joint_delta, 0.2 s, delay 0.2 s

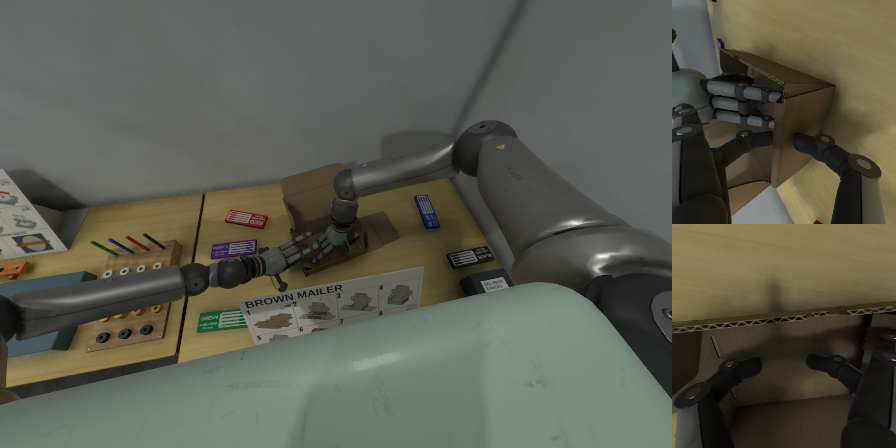R joints 78 24 -114 94 -58 -11 58, 464 -95 809, -2 6 -100, -18 98 7, 45, tips 0 -32 129, 23 103 129, 0 31 131, -23 102 130. L joints 56 51 -109 110 0 -9 46, 442 39 847, 32 -73 -61, -13 60 -79, 18, tips 0 18 128, 23 -97 134, 0 -17 131, -23 -98 133. Torso joints 823. Base. Head -12 58. Camera 123 -13 1535, 52 -11 -85, -21 -98 0

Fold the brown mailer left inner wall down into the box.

R499498500499499498504500t500500500i500511486m500500500r500502498 L504507489504524519499493t500496499i500503503m500503499r500505504 T501 B500500500
